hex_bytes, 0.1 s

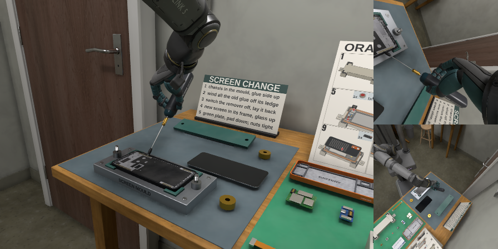R -31 167 591, 26 89 39, -83 0 56, 21, tips 12 21 104, 20 54 105, 5 55 106. Base. Camera 286, 1 34 94, 100 -2 0

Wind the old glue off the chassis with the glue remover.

80080B800800800800ED1800800800800800800800800800800800800
